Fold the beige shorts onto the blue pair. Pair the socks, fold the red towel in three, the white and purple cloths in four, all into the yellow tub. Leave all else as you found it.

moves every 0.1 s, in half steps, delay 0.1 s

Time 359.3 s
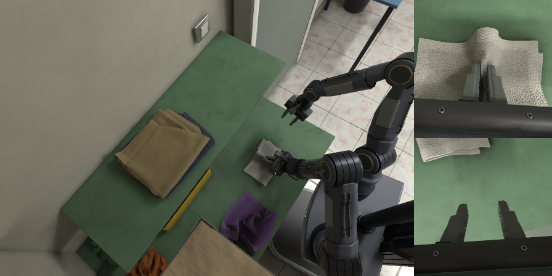C566 R566794398469595493432483571040e635682380 L540812357446571545563500578008e579697309

L499464498e516476478
L499462498e515476476
L501460497e517476474
L499456498e518474471
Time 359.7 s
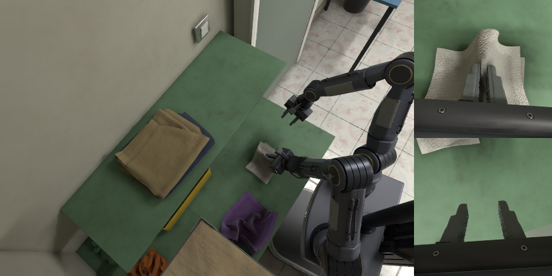C566 R566794398469595493432483571040e635682380 L540805357445571545563500578008e582691303

L498450501501500502500e521474468
L496446501e522474465
L496448499e520476466
L494452500501500502500e515478468
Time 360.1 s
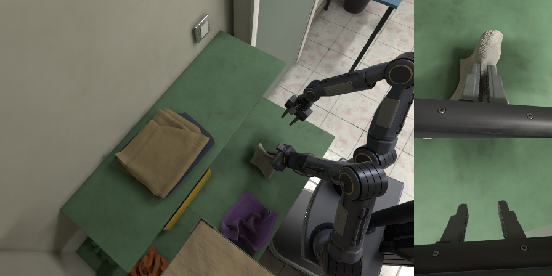C566 R567794398469595493432483571040e635682380 L539794357445571545563500578008e586685296

L492456502
L489464504503498501500
L482470504503498503500
L469476508504498505500
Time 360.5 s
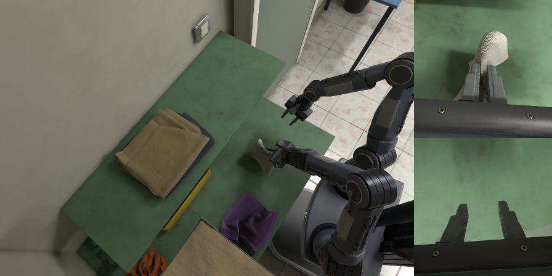C566 R566794398469595493432483571040e635682380 L537786358444570545563500578008e588681290

L462480512504498507500
L466486511504498505500
L477492506503498503500
hold
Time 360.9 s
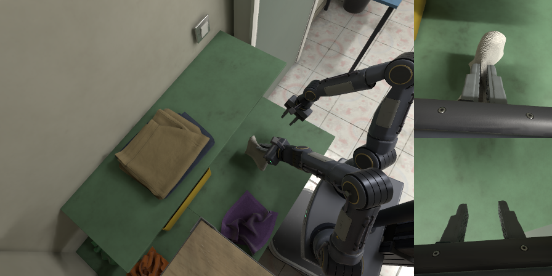C566 R566794398469595493432483571040e635682380 L530782361441566546562500579008e586681290

hold
hold
hold
hold
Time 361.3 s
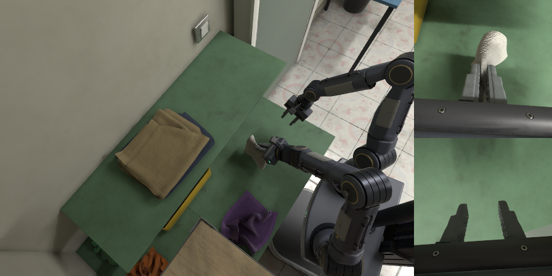C566 R566794398469595493432483571040e635682380 L529782361440566546561500579008e585682291

hold
hold
hold
hold
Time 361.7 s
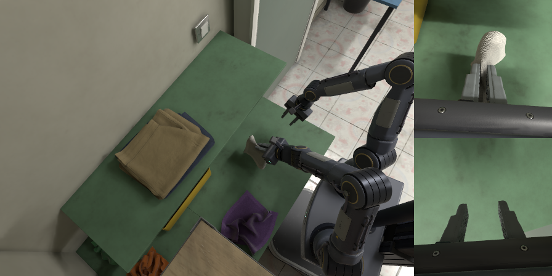C566 R566794398469595493432483571040e635682380 L529782361440566546562500579008e585682291

hold
hold
hold
hold
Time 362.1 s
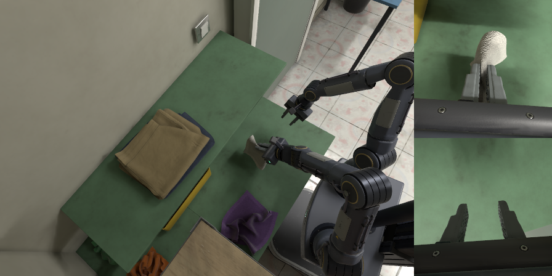C566 R566794398469595493432483571040e635682380 L529782361440566546562500579008e585682291

hold
hold
hold
hold
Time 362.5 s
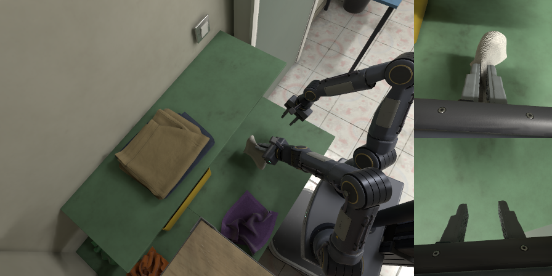C566 R566794398469595493432483571040e635682380 L529782361440566546562500579008e585682291

hold
hold
L487498504503500501500
L472498511506498504500
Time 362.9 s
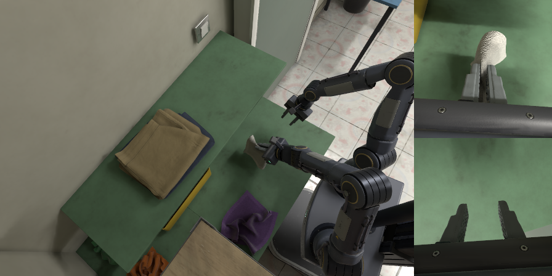C566 R566794398469595493432483571040e635682380 L529782361440566546562500579008e585682291

L456498519506498506500
L445494524507498508500
L439494524508496510500
L437496525508496510500
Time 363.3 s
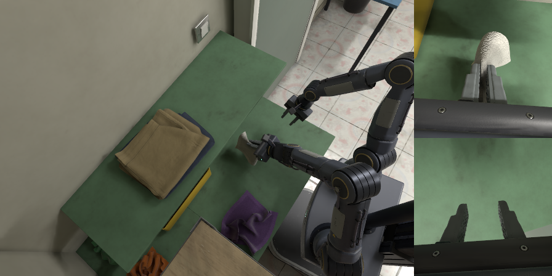C566 R566794398469595493432483571040e635682380 L518781366437561548560500580008e581684295

L438496522508496510500
L436494523508496510500
L434496524508496510500
L432496524507496508500
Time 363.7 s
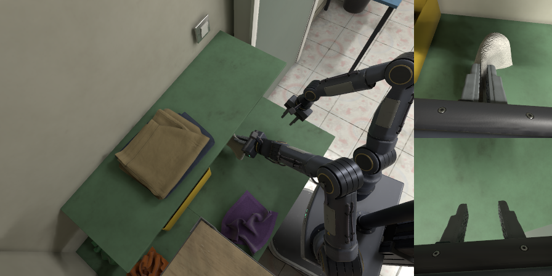C566 R566794398469595493432483571040e635682380 L504781372431553549558501581008e574689300

L434496524507496508500
L432496522508496510500
L433498520508494510500
L434498517507494508500
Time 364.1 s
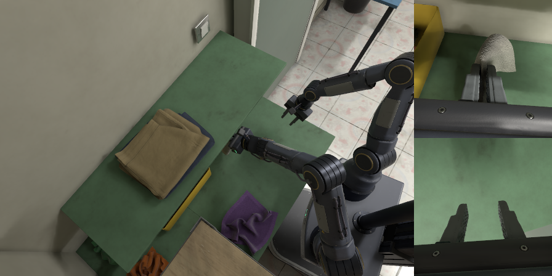C566 R566794398469595493432483571040e635682380 L489781378426546549556500583008e566696305

L440496511504496507500
L444496502504496505500
L448496494504494505500
L448496488
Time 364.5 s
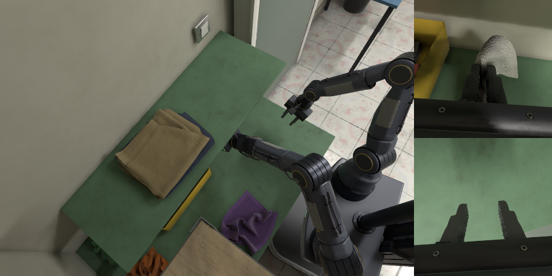C566 R566794398469595493432483571040e635682380 L476780380423541548553500585008e559702308

L444496478503496503500
L445498472503494503500
L445498467
L448498462501496502500
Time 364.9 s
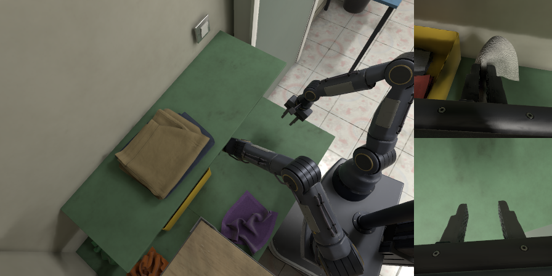C566 R566794398469595493432483571040e635682380 L463780376420538546550500586008e552705307

L455496460503496501500
L462496460503496501500
L467498458500496500500
L469500457
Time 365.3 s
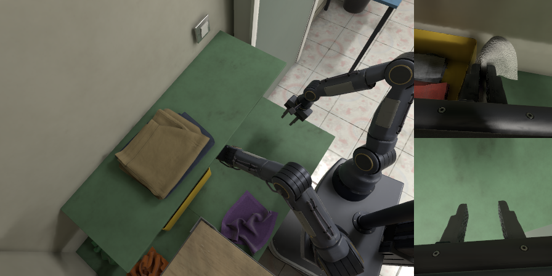C566 R566794398469595493432483571040e635682380 L454780368419537545548500588008e545706302

L472500459500496500500
L472500459
L474500460
L474502460499498498500
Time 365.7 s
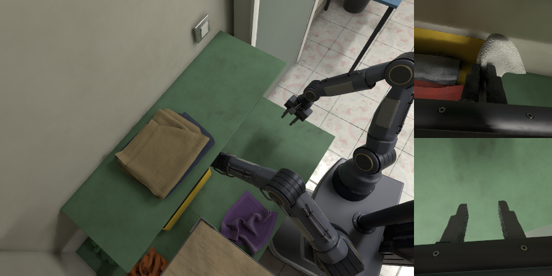C566 R566794398469595493432483571040e635682380 L447781359418538543547500588008e540705297

L472502461
L475502462499498498500
L475502462499496498500
L475504462
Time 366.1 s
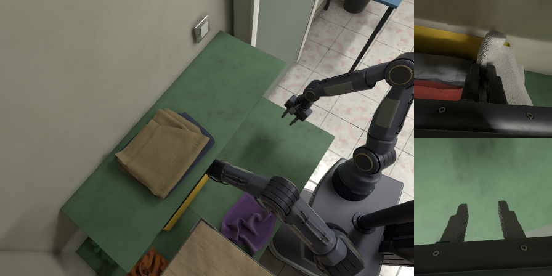C566 R566794398469595493432483571040e635682380 L442781351418539542546500589008e535704291

L476504464499498496500
L477504463
L482502470499500496500
L487502479
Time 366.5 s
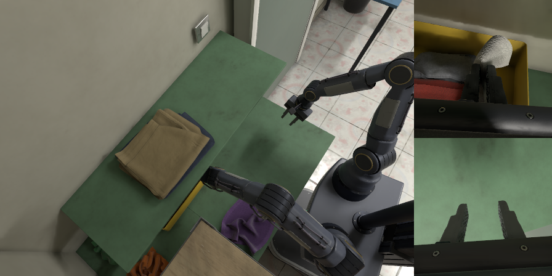C566 R566794398469595493432483571040e635682380 L437783344419541541545500589008e530704286

L494500489
L501500496500498500500
hold
hold
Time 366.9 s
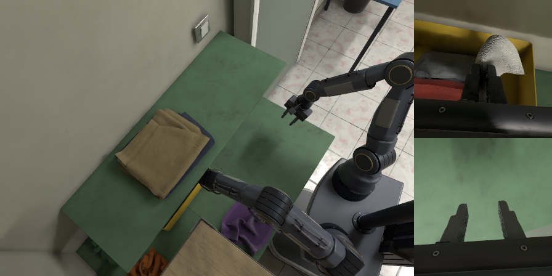C566 R566794398469595493432483571040e635682380 L435783342419542541545500589008e529705284

hold
hold
hold
hold
